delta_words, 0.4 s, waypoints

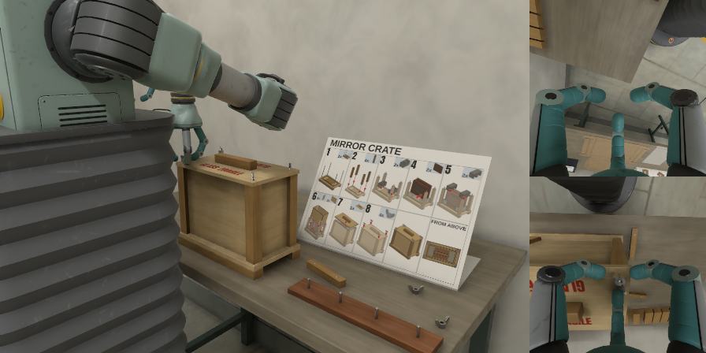R -205 235 1014, -3 100 1, -30 -2 95, 37, tips 0 -27 133, 23 13 132, -23 13 133. L -398 102 1257, 0 100 0, 9 0 -100, 37, tips 0 27 133, 23 -13 132, -23 -13 132. Base. Camera 1261, 0 26 97, 100 1 0

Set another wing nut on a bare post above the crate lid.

R right 8 up 31 near 3 ccw 1 open 1t500501500i500500500m500500500 L right 0 open 1t500501500i500500500m500500500
